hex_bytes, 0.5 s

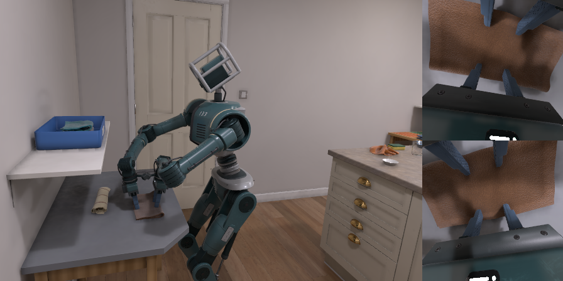R -334 646 1277, 18 98 4, 32 -2 -95, 47. L -247 646 1306, -18 98 -6, -33 0 95, 47. Base. Camera 1426, 1 24 97, 100 -4 0

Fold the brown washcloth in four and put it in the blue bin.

8088028058067F87FFAE07FF8048077FD80A7FFAE3800800800
